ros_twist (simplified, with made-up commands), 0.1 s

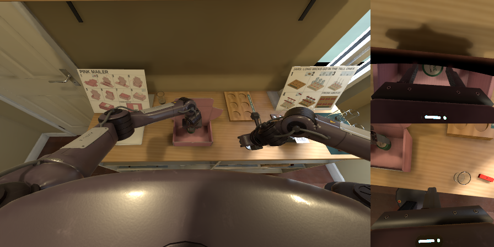R 345 -285 185, 24 5 -97, 21 -98 0, 0. L 497 -39 48, 24 1 -97, 1 -100 0, 68. Base. Head 0 60. Camera 122 -3 762, 49 0 -87, 0 -100 0

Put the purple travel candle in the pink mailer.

right_twist: {linear: {x: 0.000, y: 0.000, z: 0.000}, angular: {x: 0.00, y: 0.00, z: 0.00}}
right_gripper: {position: 0.000}
left_twist: {linear: {x: -0.007, y: 0.030, z: 0.226}, angular: {x: 0.00, y: 0.00, z: 0.00}}
left_gripper: {position: 0.075}
cmd_vel: {linear: {x: 0.000, y: 0.000}, angular: {z: 0.00}}
head: {pan: 0.00, tilt: 0.00}
